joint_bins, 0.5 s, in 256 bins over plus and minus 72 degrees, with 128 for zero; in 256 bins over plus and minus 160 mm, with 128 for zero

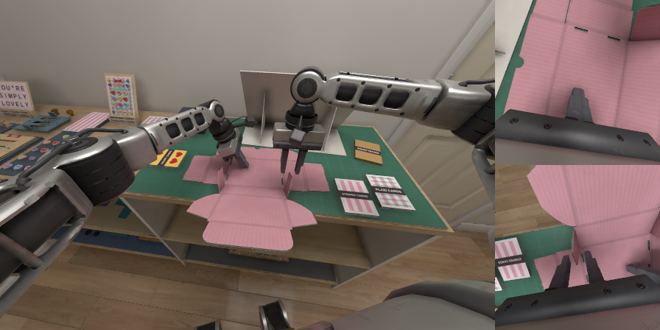R joints 90 52 -89 108 99 -93 -105, 392 -205 109, -14 5 -99, 32 95 0, 28. L joints 79 -7 -89 36 107 -73 -71, 519 -106 27, -16 -42 -89, -94 34 1, 0. Torso joints 417. Base. Head -14 45. Camera 116 -18 433, 69 -17 -70, -24 -97 0

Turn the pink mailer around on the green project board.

120 128 125 127 122 135 126 46 128 128 128 128 128 128 128 0 128 128 128 128 128 128
